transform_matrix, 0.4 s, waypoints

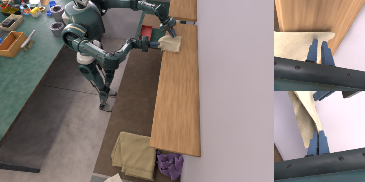R 583 -52 1165, 99 16 0, 0 0 100, 2. L 693 46 1182, 63 -17 -76, 77 0 64, 11. Base. Camera 580 -946 1929, -9 52 -85, 98 17 0
right matrix: -0.159 -0.003 0.987 0.583 0.987 -0.003 0.159 -0.052 0.002 1.000 0.003 1.165; gripper: 0.002
left matrix: 0.107 0.767 0.633 0.693 0.985 0.004 -0.171 0.046 -0.134 0.642 -0.755 1.182; gripper: 0.011
base: 0.000 0.000 0.000

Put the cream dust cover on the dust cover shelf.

right matrix: -0.159 -0.003 0.987 0.582 0.987 -0.002 0.159 -0.052 0.002 1.000 0.003 1.165; gripper: 0.004
left matrix: 0.107 0.765 0.635 0.693 0.985 0.004 -0.171 0.046 -0.133 0.644 -0.753 1.181; gripper: 0.002
